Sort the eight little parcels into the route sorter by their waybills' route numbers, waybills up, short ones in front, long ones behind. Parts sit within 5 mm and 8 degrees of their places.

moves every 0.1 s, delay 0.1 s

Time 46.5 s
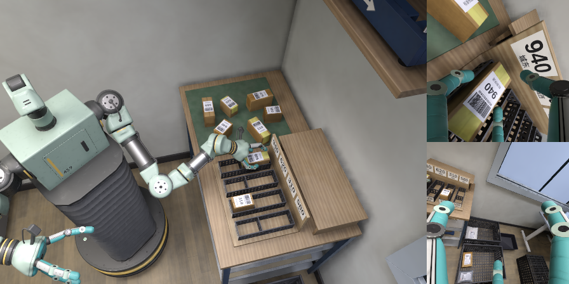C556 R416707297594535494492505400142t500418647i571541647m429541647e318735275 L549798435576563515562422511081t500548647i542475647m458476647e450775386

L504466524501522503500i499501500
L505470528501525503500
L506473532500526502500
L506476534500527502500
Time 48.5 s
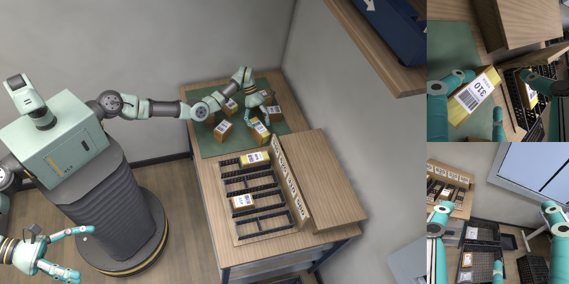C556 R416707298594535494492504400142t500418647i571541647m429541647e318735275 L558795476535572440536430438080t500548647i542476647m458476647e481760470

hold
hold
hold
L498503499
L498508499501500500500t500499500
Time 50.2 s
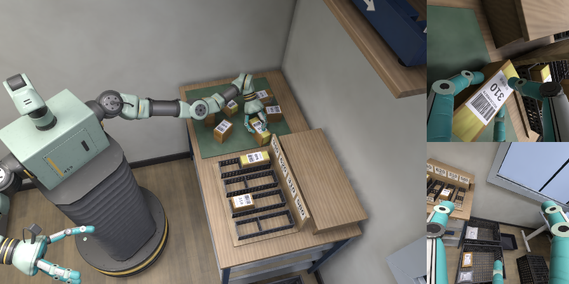C556 R416707297594535494492504400142t500418647i571541647m429541647e318735275 L558807476534572440536431437041t500519641i532490645m468490645e480762470

Lt500515506i497493502m503493502
L498497500t500520507i497491502m504491502
Li496492502m505491502
Lt500504501i494496500m506495500
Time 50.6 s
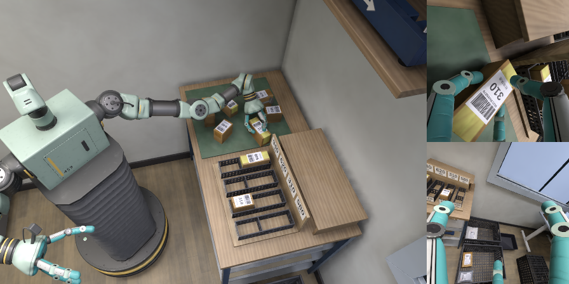C556 R416707297594535494492504400142t500418647i571541647m429541647e318735275 L557806476534572440536431437057t500535647i533483648m467483648e480762470

Lt500499500i493497499
L498495501i492498499m507498499
L498489501500499500500i491498499
L498476500500497500500i491499498m508499498
L497463499500494500500i490501498m509501498
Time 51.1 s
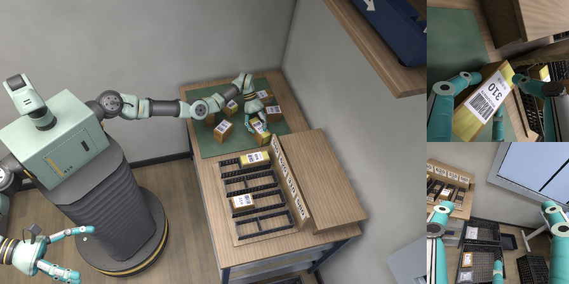C556 R416707297594535494492504400142t500418647i571541647m429541647e318735275 L557805477534572440536431437058t500534647i533479648m467479648e481763470

L496448495500488500500i490503497m510503497
L493440490500483500500i489504497m511504497
L487443477500479500500i489505497m512504497
L480453463499478500500i488505497m512504497
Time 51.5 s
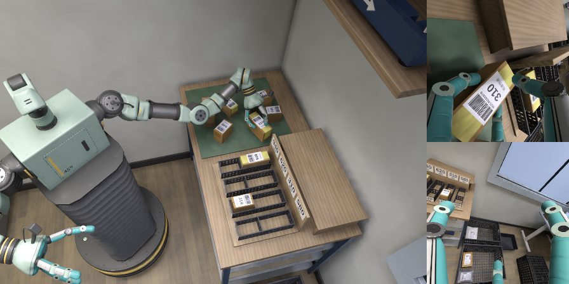C556 R416707298594535494492504400142t500418647i571541647m429541647e318735275 L557791476542573446544432442058t500534647i532480648m467480648e480767463

L475468448499477500500i487505496m513505496
L472481439499477499500
L473490432499476500500i486505496m514505496
L476495429499476500500m515505496
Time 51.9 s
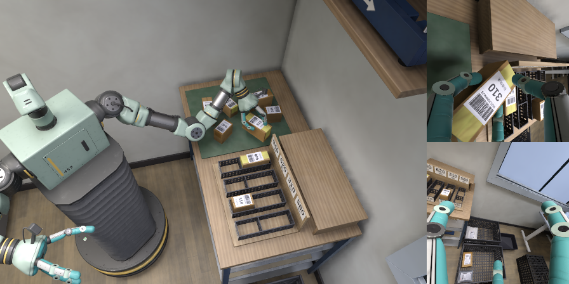C556 R416707297594535494492504400142t500418647i571541647m429541647e318735275 L551781461554573458557431455056t500534647i532482647m467482647e475779444

L481496427499476500500i485504496
L486496426500476500500i484504496m516505496
L492495426500475500500
L498495426500475500500i483504496m517504496
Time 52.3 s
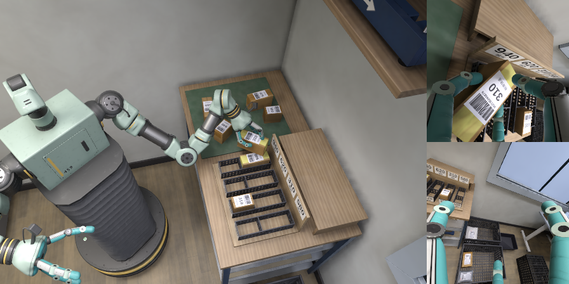C556 R416707297594535494492504400142t500418647i571541647m429541647e318735275 L546781438563573473567431471055t500534647i532483647m468483647e467780413

L505494426500475500500i483504495m518504495
L511494427500475500500i482504495
L517494428500475500500m519504495
L522495430500475499500i481504495
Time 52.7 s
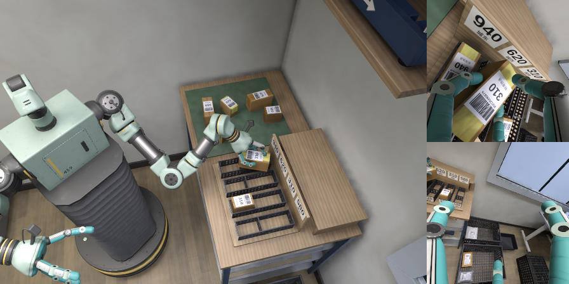C556 R416707297594535494492505400142t500418647i571541647m429541647e318735275 L548780416567573491573432490055t500534647i532483647m468483647e456774391

L525495434500476499500i480504494m520504495
L527496439500478498500
L526498448500482498500i479504494m521504494
L522501459500486499500
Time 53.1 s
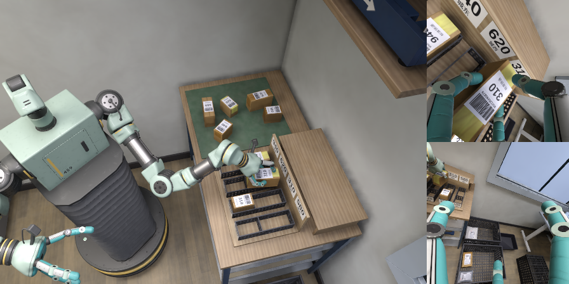C556 R416707297594535494492505400142t500418647i571541647m429541647e318735275 L556780396568573508573432508055t500534647i532483647m468483647e454767383

L515504474500490499500i478504494m522504494
L509506486
L503506495i477505493m523504493
L501503499499499500500m524504493
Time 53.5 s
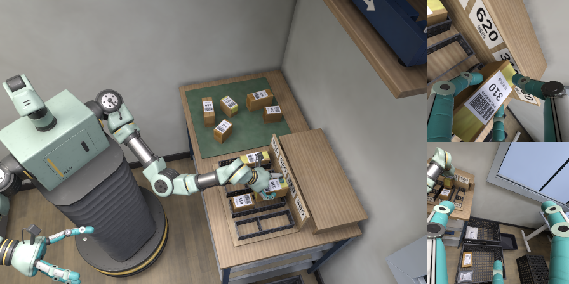C556 R416707297594535494492505400142t500418647i571541647m429541647e317735275 L561781387567572516571431516055t500534647i532483647m468483647e456764383

Li476505493
L499499501m525504493
Li475505493
L499499501i475505492m526504492
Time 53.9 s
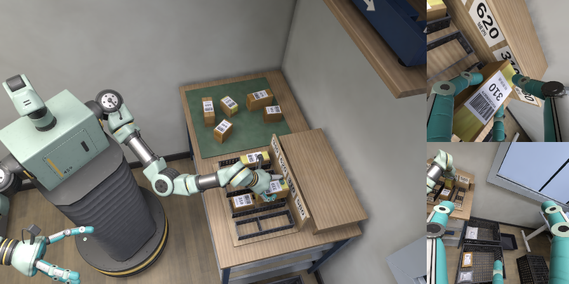C556 R416707297594535494492505400142t500418647i571541647m429541647e317735275 L561782386567573516571431516055t500534647i532483647m468483647e456764384

Li474505492
hold
L500499502i473505491m527505491
L502501504500500501500
L502505505500501502500i472505491m528505491
L502510504
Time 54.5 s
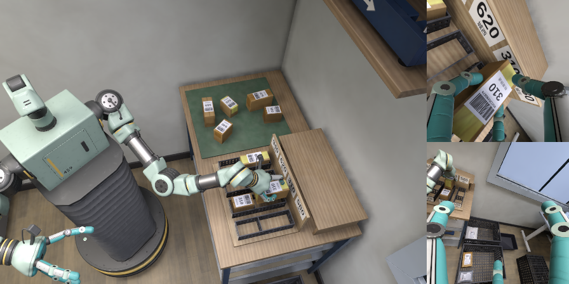C556 R416707297594535494492505400142t500418647i571541647m429541647e317735275 L561783387567573516571431516055t500534647i532483647m468483647e456764384

L501515503i471505490m529505490
L500522502
L499527502i470505490
L499531501i470505489m530505489
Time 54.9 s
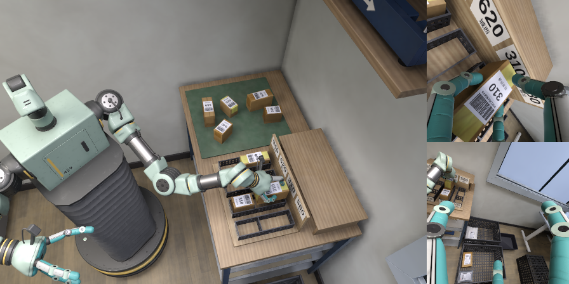C556 R416707297594535494492505400142t500418647i571541647m429541647e317735275 L562788387566574515572432516055t500534647i532483647m468483647e456767386

L499533501
L499532502i469505489m531505489
L499529502
L499524502i468506488m532505488
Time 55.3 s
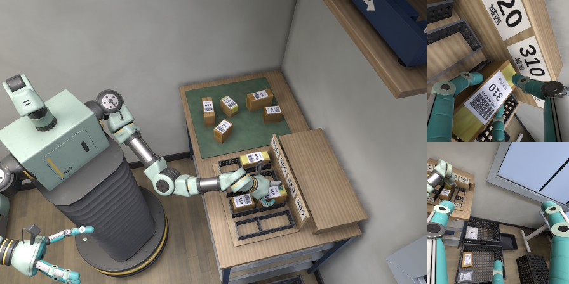C556 R416707297594535494492505400142t500418647i571541647m429541647e317735275 L562799387566574515572432516055t500534647i532483647m468483647e455772388

L499518501t500508500i475501491m525501491
L499512501i476500491m524500491
L499507501i477500491m523500491
Lm522501492
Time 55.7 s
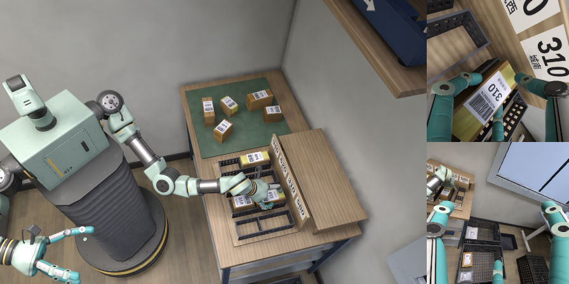C556 R416707297594535494492505400142t500418647i571541647m429541647e317735275 L562805387566574515572432516061t500541647i532480646m468480646e454774389

Li478502492m522501492
Li479502493m521501493
Lm520501494
Li480501495m519501495
Li481501495
Lt500506500i487498497m513497497
Li489497497m511496497
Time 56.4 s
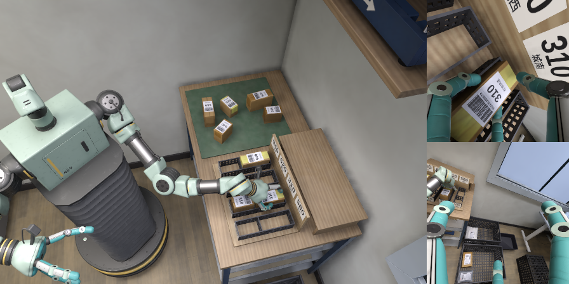C556 R416707297594535494492505400142t500418647i571541647m429541647e318735275 L562805387566574515572432516064t500543647i532480645m468480645e454774389

Li490497498m509496498
Li492497499m508496499
Lt500501500i493496499m506496499
Li495496500m504495500
Li497496500m503495500
Li498496500m502495500
Li500496500m500495500
Li501496500m499495500
Li503496500m497495501
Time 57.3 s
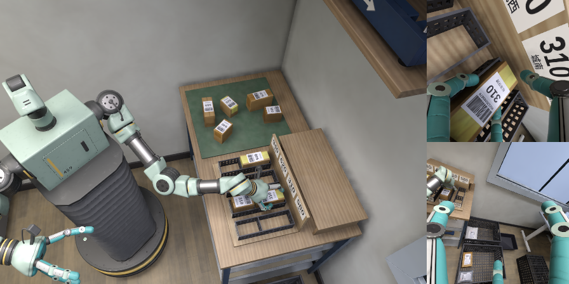C556 R416707297594535494492505400142t500418647i571541647m429541647e318735275 L562805387566573515572432516072t500548647i535476646m466476646e454774389

Li504496500m496495501
Li505496501m494495501
Li506497501m493495501
Li507497501m492495501
Li504501500m491495501
L500500501i502502500m491495501
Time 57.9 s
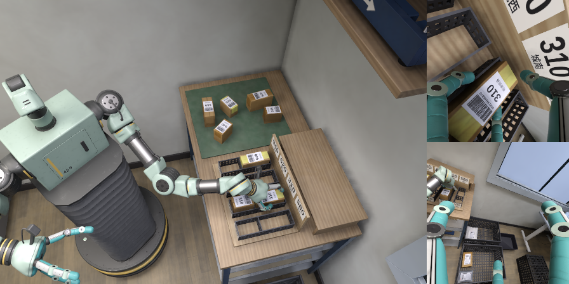C556 R416707297594535494492505400142t500418647i571541647m429541647e318735275 L561805387566574515572433516081t500548647i541474647m460474647e454774389

L500495502i500502500m497500500
L500487502m501503500
L499479502
L499472501i500501500m502502500
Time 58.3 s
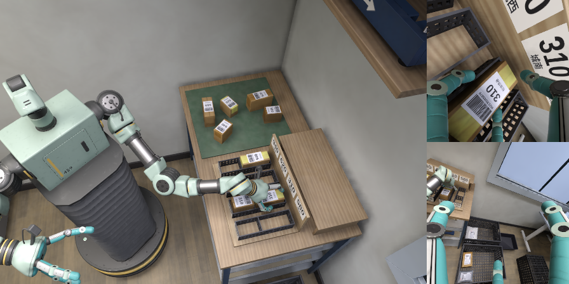C556 R416707297594535494492505400142t500418647i571541647m429541647e318735275 L562803387566574515572432516081t500548647i542475647m457474647e454773389

L499470501
L500473501
L500479501m500501500
L500485501
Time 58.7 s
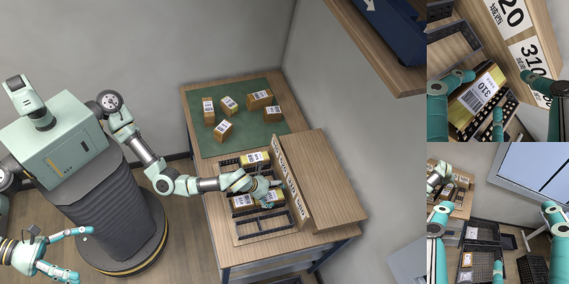C556 R416707297594535494492505400142t500418647i571541647m429541647e317735275 L562795387566574515572432516081t500548647i542476647m458475647e455770387

hold
hold
L499498502
hold
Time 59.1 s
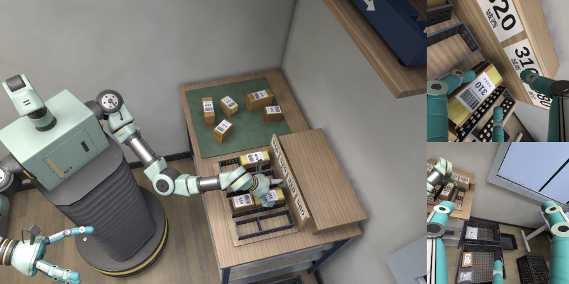C556 R416707297594535494492505400142t500418647i571541647m429541647e318735275 L562793387566574515572432516081t500548647i542476647m458476647e456769386

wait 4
L500499502
L501499503
hold
L500499502
hold
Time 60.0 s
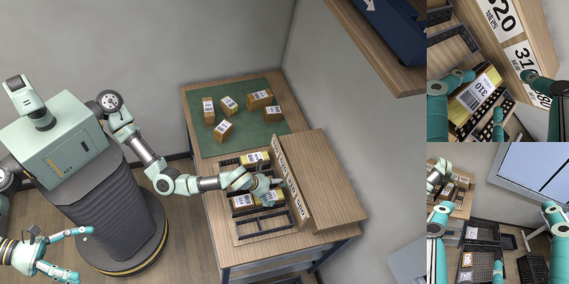C556 R416707297594535494492505400142t500418647i571541647m429541647e317735275 L562793388566574515572432516081t500548647i542476647m458476647e456769387

hold
B499497497
B497488489
B494479481
B493477479
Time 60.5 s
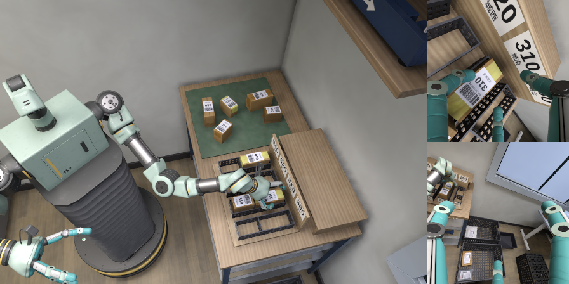C556 R411707294593535492490504401142t500418647i571541647m429541647e310735273 L559794380566574513573433514081t500548647i542476647m458476647e451769382

B495486487
hold
hold
L509506508
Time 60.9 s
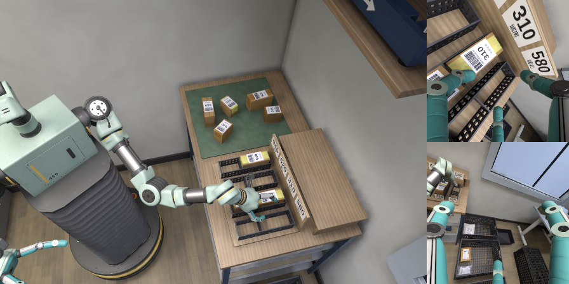C556 R401707290593535490487505401142t500418647i571541647m429541647e304735272 L552793373567573512572432512081t500548647i542476647m458476647e448769378

hold
hold
hold
hold
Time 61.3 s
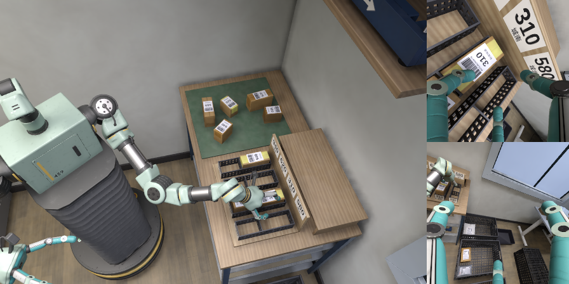C556 R403707290593535490487505401142t500418647i571541647m429541647e304735273 L554793373567574512573432512081t500548647i542476647m458476647e447769378

hold
hold
hold
hold
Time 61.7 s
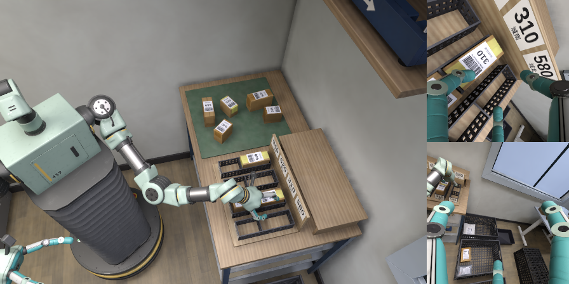C556 R403707290593535490487505401142t500418647i571541647m429541647e304735273 L554793373566574512573432512081t500548647i542476647m458476647e447769378

hold
hold
L497498506500499500500
L496499511500498500500
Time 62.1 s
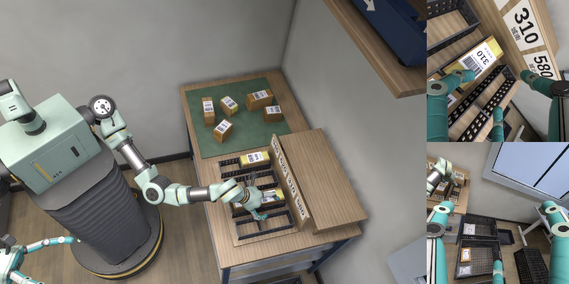C556 R403707290593535490487505401142t500418647i571541647m429541647e304735273 L553793373567574512573432512081t500548647i542476647m458476647e447769378

L491499522500495500500
L487499532500491500500
L481498545501486499500
L476497555501482499500
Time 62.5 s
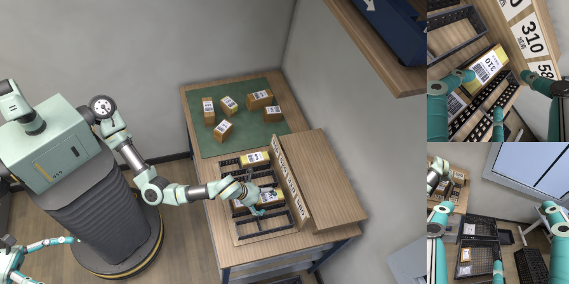C556 R403707290593535490487505401142t500418647i571541647m429541647e304735273 L550793381566574517571432518081t500548647i542476647m458476647e445772378

L473497561501480499500
L472497564501479499500
L471498566501478500500
L472497567502478500500
